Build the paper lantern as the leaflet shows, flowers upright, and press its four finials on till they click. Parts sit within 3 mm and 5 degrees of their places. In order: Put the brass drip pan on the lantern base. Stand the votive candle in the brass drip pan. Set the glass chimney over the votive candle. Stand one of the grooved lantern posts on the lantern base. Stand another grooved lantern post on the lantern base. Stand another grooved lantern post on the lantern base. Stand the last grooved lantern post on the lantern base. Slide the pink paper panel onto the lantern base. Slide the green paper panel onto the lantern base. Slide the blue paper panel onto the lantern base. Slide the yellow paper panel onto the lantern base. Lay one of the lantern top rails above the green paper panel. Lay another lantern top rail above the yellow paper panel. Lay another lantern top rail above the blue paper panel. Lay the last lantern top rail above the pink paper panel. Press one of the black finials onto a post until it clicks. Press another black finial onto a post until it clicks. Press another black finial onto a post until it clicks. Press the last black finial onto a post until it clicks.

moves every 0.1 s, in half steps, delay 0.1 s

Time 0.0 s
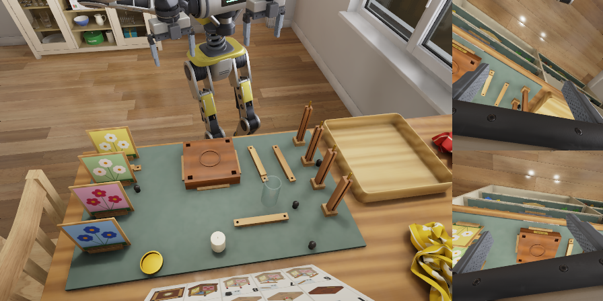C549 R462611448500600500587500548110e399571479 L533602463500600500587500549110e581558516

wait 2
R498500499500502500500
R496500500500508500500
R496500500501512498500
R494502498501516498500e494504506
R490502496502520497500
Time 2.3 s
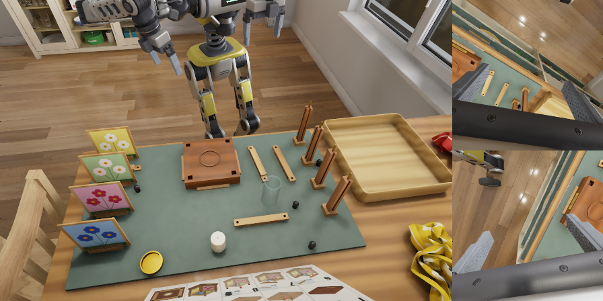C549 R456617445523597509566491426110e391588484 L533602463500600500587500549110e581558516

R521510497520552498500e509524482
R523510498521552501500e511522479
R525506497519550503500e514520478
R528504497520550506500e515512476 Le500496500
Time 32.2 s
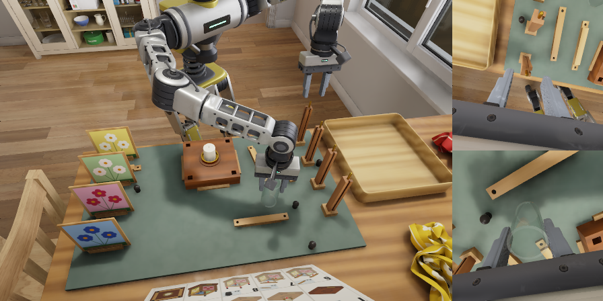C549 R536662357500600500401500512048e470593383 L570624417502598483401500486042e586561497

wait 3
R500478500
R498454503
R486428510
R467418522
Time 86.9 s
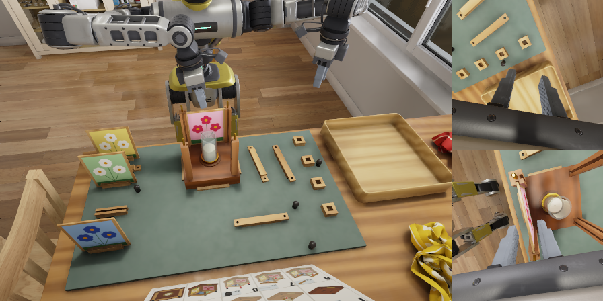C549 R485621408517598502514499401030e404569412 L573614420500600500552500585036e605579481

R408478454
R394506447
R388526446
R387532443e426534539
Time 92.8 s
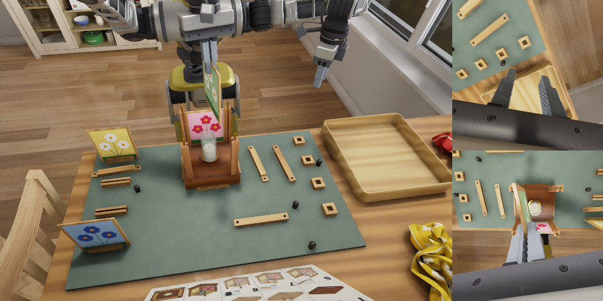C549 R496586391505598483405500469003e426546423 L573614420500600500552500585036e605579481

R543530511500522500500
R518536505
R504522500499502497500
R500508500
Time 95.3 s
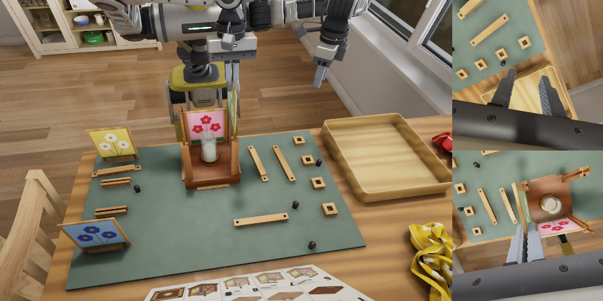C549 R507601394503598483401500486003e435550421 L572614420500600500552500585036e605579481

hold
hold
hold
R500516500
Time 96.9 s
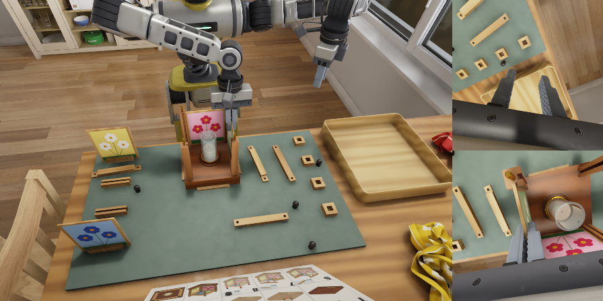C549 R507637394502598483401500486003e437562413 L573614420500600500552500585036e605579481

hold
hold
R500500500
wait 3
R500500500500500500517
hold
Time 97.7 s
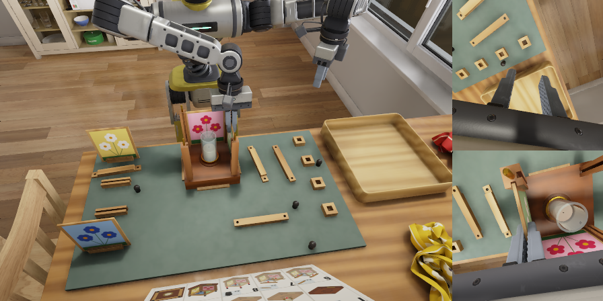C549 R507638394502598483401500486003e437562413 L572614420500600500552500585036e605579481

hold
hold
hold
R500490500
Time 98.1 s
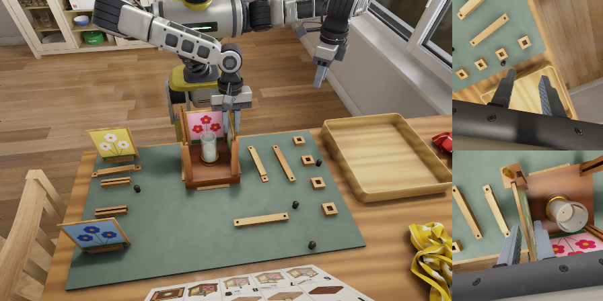C549 R507638394502598483401500486020e437562413 L572614420500600500552500585036e605579481

R500476500
R500454500
R500434500500500500510
R500422500
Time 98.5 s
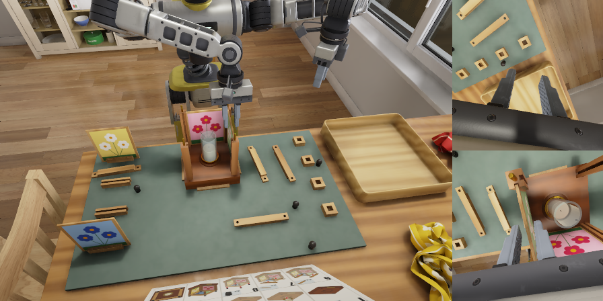C549 R507631394503598483401500486020e436560414 L572614420500600500552500585036e605579481

R500418500
R500432500
R500454500
R500478500
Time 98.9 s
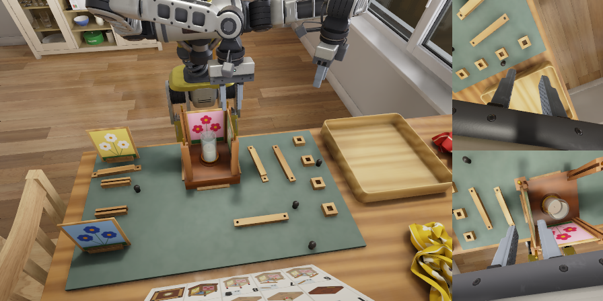C549 R507615394503598483401500486030e435554417 L572614420500600500552500585036e605579481

hold
hold
hold
B500500507
B500500521
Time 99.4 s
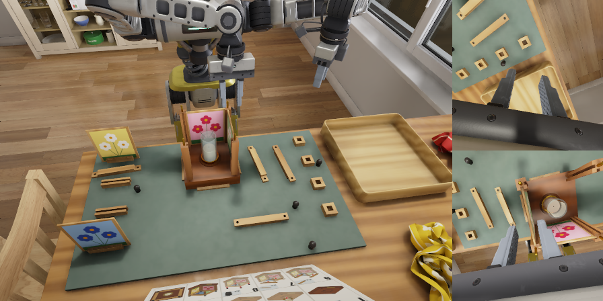C549 R507614394502598483401500486030e435553418 L572614420500600500552500585036e605579481

R503500499 L502500501 B500500538
B500500552
B500500562
R502500501 L501500503 B500500567
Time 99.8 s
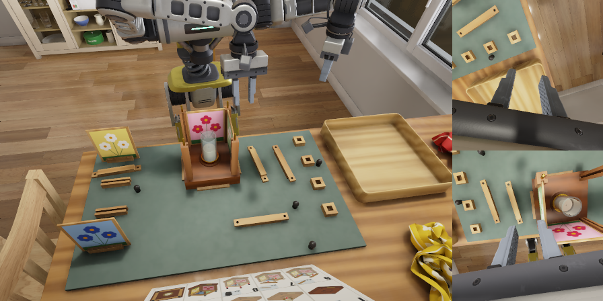C549 R517614397504598483403500476030e443554414 L580614430500600500543500590036e607579494

B500500567
B500500562
B500500553
B500500540
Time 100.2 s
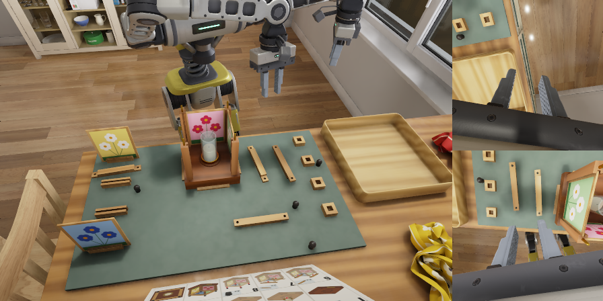C549 R537614407507598484410500457030e461554409 L592614452500600500524500597036e605579520

R498500499 L499500497 B500500523
hold
R497500498 L498500496
hold
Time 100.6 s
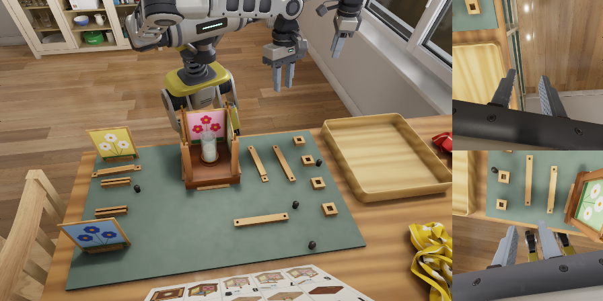C549 R544614413509598485413500450030e468554408 L595614461500600500517500599036e603579530

hold
hold
R489490491500496500500
R472484480502492501500
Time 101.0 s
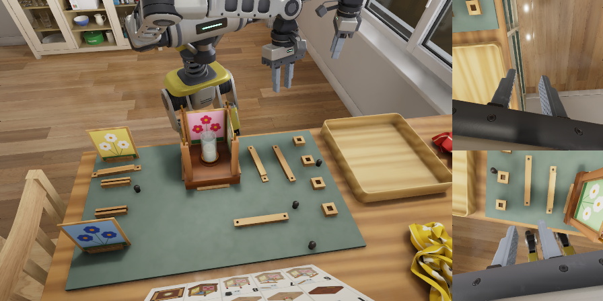C549 R544614412509598485413500450030e468553408 L595614461500600500517500599036e603579529

R448490462502486501500
R427504447502480501500
R415514437503476502500
R411516432502476504500
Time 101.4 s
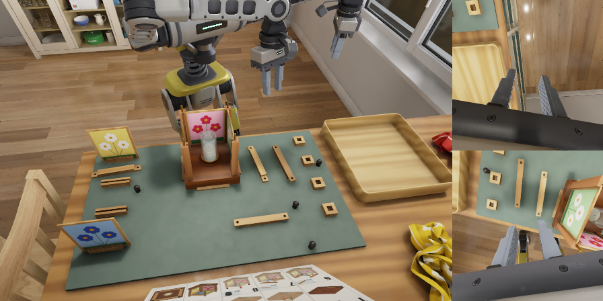C549 R533612405510599487419500442030e456554402 L595614461500600500517500599036e603579529

R410518434502476504500
R410518434502474504500
R408518432504474505500e412528485
R408516432502474504500
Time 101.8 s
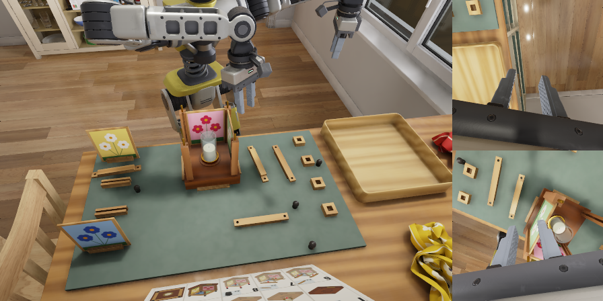C549 R514616390510599490431500427030e436560395 L595614461500600500517500599036e603579529

R410516434502476504500
R410518434502476504500
R411518432502474504500
R410516434501474506500
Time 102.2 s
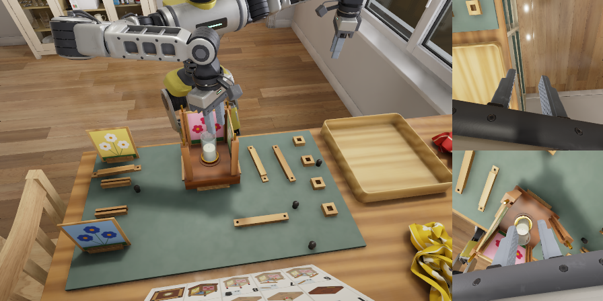C549 R494620375509599494446500416030e418567394 L595614461500600500517500599036e603579529

R410516434501474506500e449524510
R410516434501474503500e452520512
R408516432501474503500
R408516432501474506500
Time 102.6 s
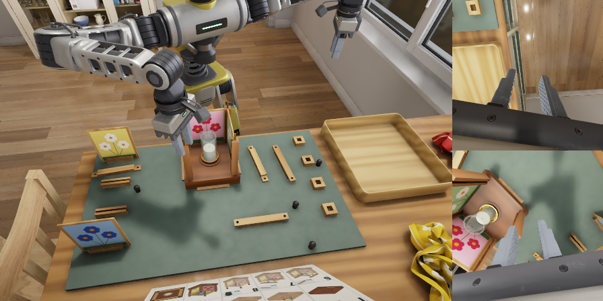C549 R474623361508600497463500407030e406573396 L595614461500600500517500599036e603579529

R411516432501476506500
R411516432500476504500
R408516432500474504500
R408518432500474504500
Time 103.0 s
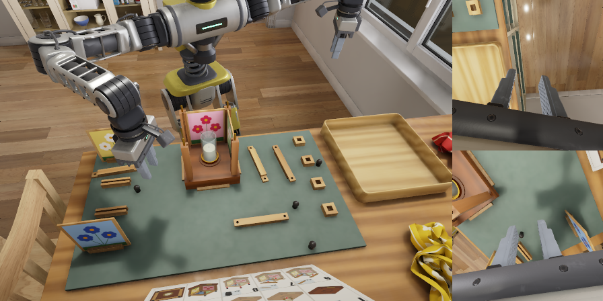C549 R457626347505600499479501402030e401578397 L595614461500600500517500599036e603579529

R409516431500474504500e508506495
R411516432500474504500e518504490
R414516434498474503500e526506485
R420520440498476503500
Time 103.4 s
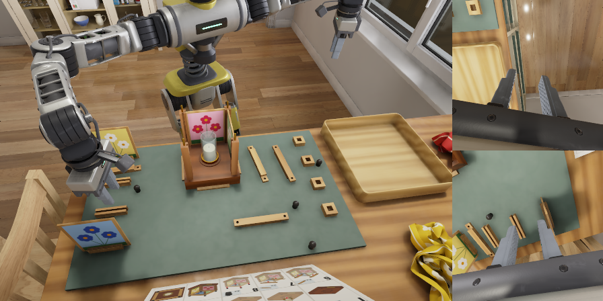C549 R437630333503600501498501400030e402580396 L595614461500600500517500599036e603579529

R442522454498484503500
R468524473498490503500
R487516487
R496506495499498502500
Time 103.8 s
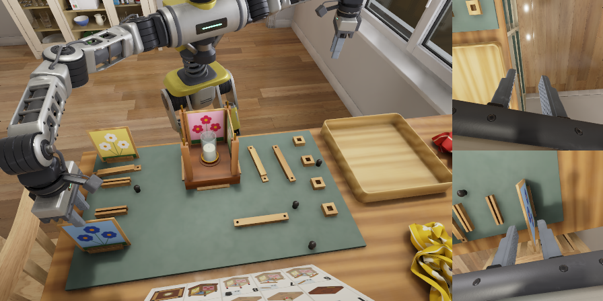C549 R421635321501600500513500401030e409583392 L595614461500600500517500599036e603579529

hold
hold
R503516499
R500534500
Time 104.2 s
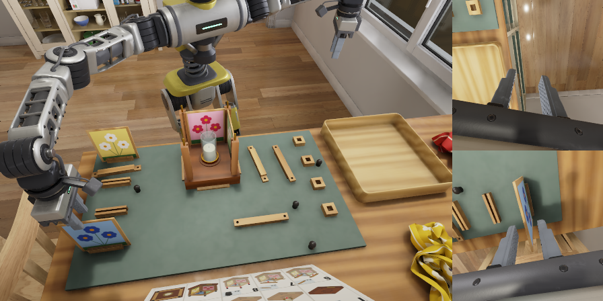C549 R421636321500600500514500401030e409584392 L595614461500600500517500599036e603579529

R500548500
R500550500
R500538500
R500524500
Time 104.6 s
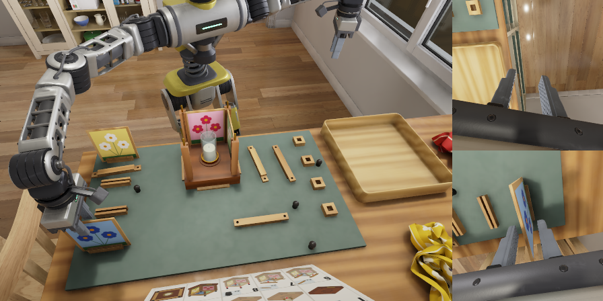C549 R421645321500600500514500401030e408587392 L595614461500600500517500599036e603579529

R500510500
R500504500
hold
R500500500500500500470
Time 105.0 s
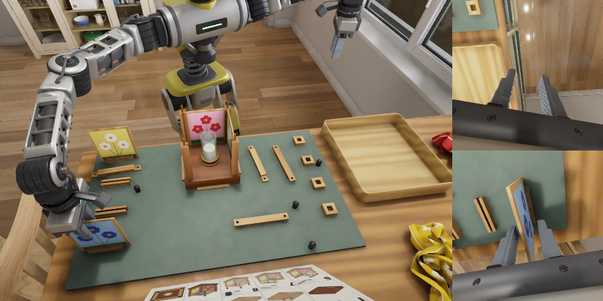C549 R421648321500600500514500401030e408589392 L595614461500600500517500599036e603579529

hold
hold
hold
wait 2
R500482500
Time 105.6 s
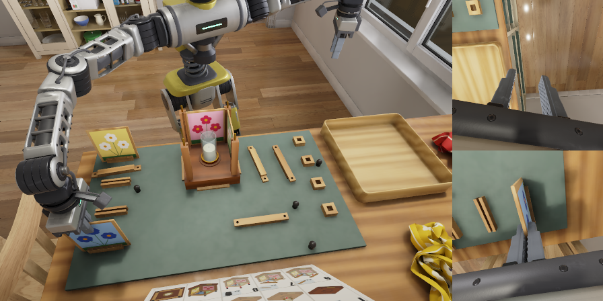C549 R421648321500600500514500401003e408589392 L595614461500600500517500599036e603579529

R500464500
R502448501
R507440504
R531434522
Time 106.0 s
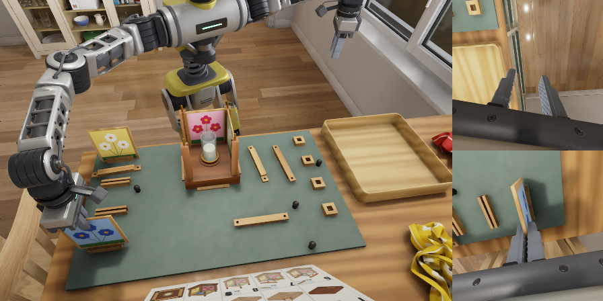C549 R421642321500600500514500401003e408586392 L595614461500600500517500599036e603579529

R556432542
R574434559
R583438564
R586442566e495468511
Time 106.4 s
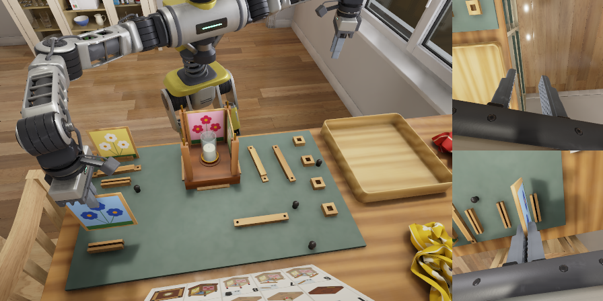C549 R431627329500600499514499401003e404580395 L595614461500600500517500599036e603579529

R588442567
R588440567
R589440565
R587440564
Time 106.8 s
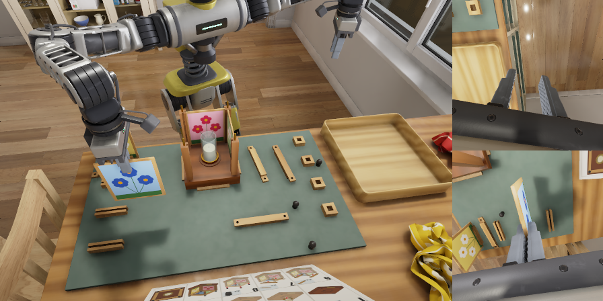C549 R450614343500600499514499401003e404573397 L595614461500600500517500599036e603579529

R587440564
R588440567e542458501
R588442567
R586440566
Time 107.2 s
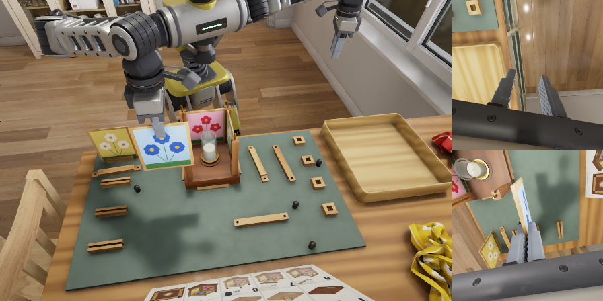C549 R469601357500600500514500401003e412566397 L595614461500600500517500599036e603579529

R584444562
R574458556
R563478547
R538504529
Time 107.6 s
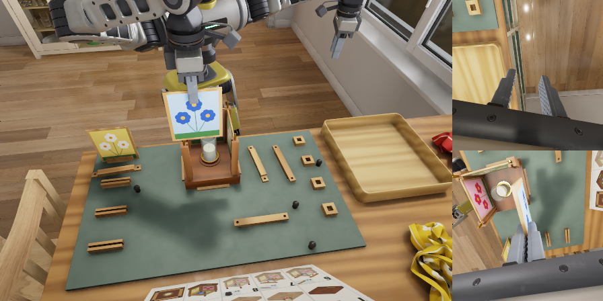C549 R487590371499600500514500401003e424558397 L595614461500600500517500599036e603579529

R516524512e503500499
R503522502
hold
hold
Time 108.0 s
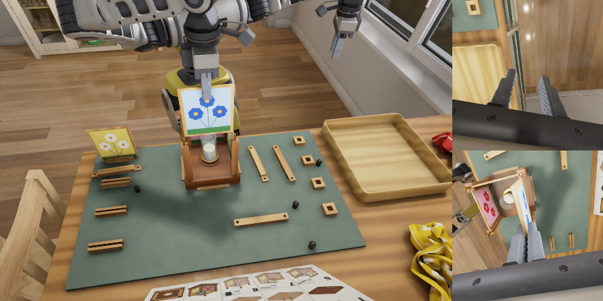C549 R492592375500600500514500401003e426557397 L595614461500600500517500599036e603579529

R500500500
hold
R500504500
R500508500
R500510500
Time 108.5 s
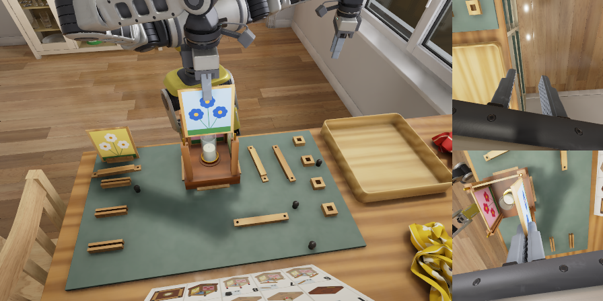C549 R492593375500600500514500401003e426557397 L595614461500600500517500599036e603579529

R500510500
R500512500
R500512500
R498510499
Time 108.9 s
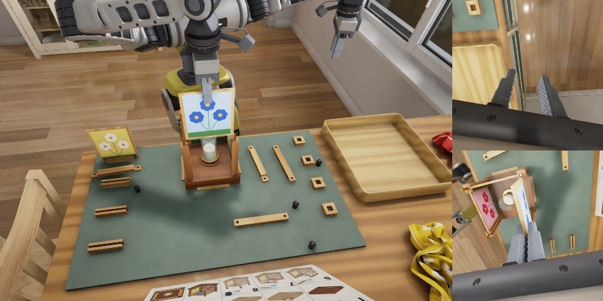C549 R492595375500600500514500401003e426558397 L595614461500600500517500599036e603579529

R498508499
R500510500
R500510500
R500510500
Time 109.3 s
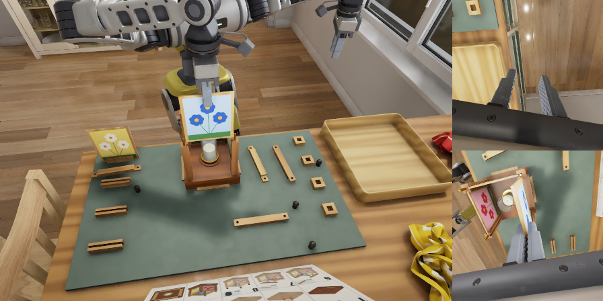C549 R492597375500600500514500401003e425559396 L595614461500600500517500599036e603579529

R500510500
R500510500
R500510500
R500510500
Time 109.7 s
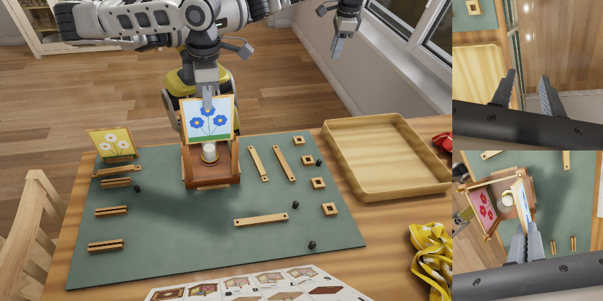C549 R492599375500600500514500401003e424560396 L595614461500600500517500599036e603579529

R500510500
R500510500
R500510500
hold
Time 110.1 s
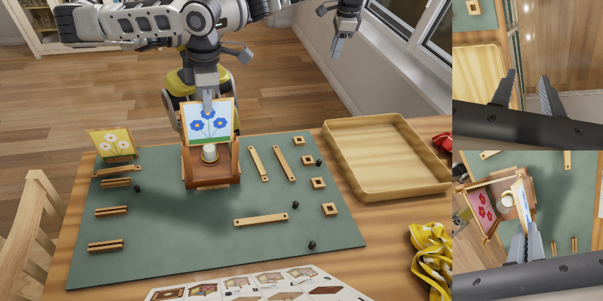C549 R492602375500600500514500401003e424561395 L595614461500600500517500599036e603579529

hold
hold
R500516500
R500534500
